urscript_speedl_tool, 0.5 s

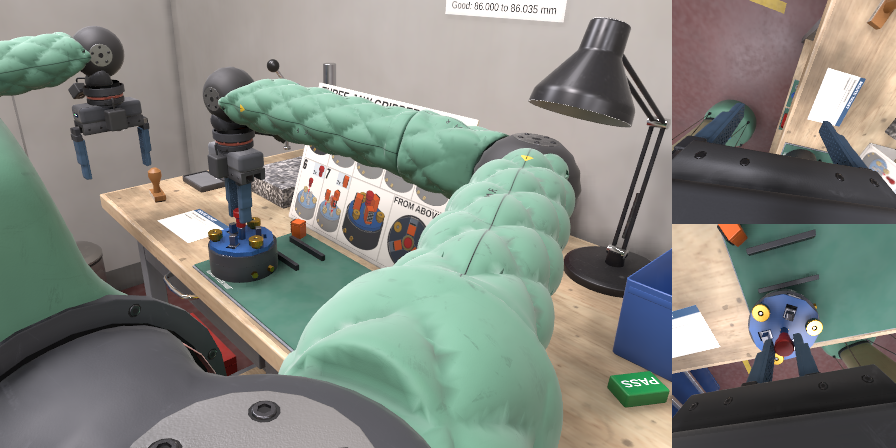R -172 392 910, 0 100 0, 63 0 -77, 27. L -418 339 1015, 0 100 1, 74 -1 67, 105. Camera 508, 0 41 91, 100 0 0

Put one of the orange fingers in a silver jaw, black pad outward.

speedl(in_tool([0.001, 0.004, -0.032, 0.00, 0.00, -0.02]), a=5) # right
rq_move(175) # right
speedl(in_tool([0.000, 0.000, 0.000, 0.00, 0.00, 0.00]), a=5) # left
rq_move(12) # left
